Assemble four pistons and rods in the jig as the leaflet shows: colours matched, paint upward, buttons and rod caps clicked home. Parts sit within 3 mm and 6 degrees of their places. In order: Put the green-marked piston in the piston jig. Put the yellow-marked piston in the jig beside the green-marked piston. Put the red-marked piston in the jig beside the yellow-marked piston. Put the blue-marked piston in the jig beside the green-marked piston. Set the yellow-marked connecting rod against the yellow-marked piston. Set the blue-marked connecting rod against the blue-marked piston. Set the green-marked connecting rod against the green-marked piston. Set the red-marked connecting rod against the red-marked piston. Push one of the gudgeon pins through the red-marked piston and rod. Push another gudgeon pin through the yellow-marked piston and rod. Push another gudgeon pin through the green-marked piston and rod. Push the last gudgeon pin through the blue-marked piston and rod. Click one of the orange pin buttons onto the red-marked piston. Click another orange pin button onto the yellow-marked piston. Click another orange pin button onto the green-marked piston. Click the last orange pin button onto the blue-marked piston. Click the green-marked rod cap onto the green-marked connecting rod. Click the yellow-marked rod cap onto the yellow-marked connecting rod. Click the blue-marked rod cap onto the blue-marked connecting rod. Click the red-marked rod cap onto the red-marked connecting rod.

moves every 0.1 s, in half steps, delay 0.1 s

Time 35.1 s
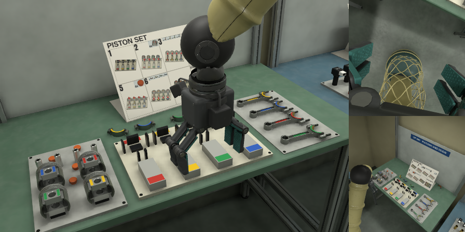C532 R511606383500600500588500548112e593462373

hold
B503500501
B512500503
B524500506
B536500509
B546500511
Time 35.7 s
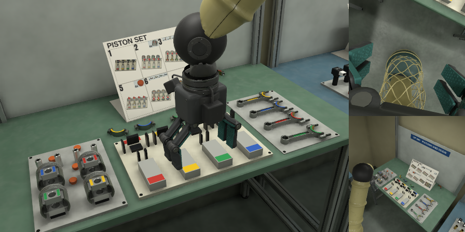C532 R507606388500600500587500549112e590462377

B553501513
B558501515
B561501514
B561501514
B558501514
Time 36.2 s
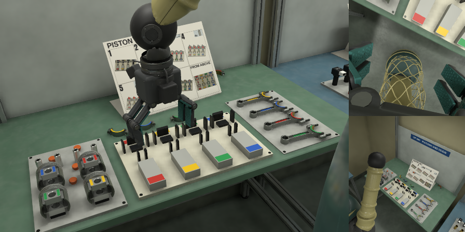C532 R486606409500600500585500553112e571462401

B554501512
B546500510
B535500508
B524500507
B512500504
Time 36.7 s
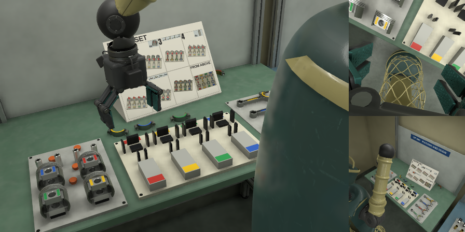C532 R469607426501600499582500557112e553462423

hold
hold
hold
hold
R494488499500496500500
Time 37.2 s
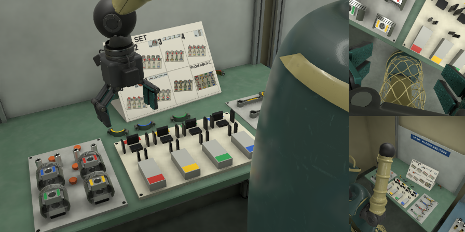C532 R468606427500600500582500557112e550462425

R484478494500488500500
R459490485500470500500
R435516478500454500500
R419538478500444500500
R416550475500440500500
